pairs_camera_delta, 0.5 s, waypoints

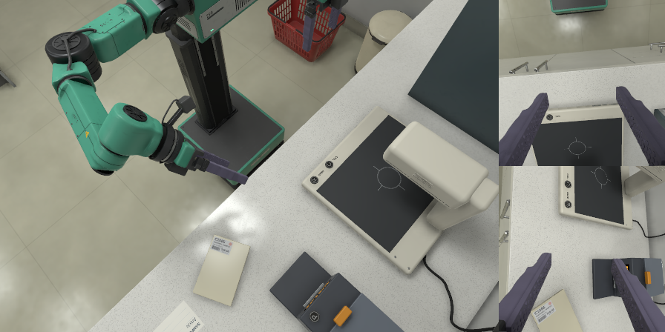R -36 9 688, 73 31 61, 49 37 -79, 71. L 161 -302 760, 5 40 92, 70 -67 25, 80. Camera 1777, -5 -40 -92

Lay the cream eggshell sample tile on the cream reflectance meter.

R: position x=+36 y=+81 z=+7 rotation rx=+31.2 ry=+33.4 rz=+31.0 grip=-4 | L: position x=+0 y=+0 z=+0
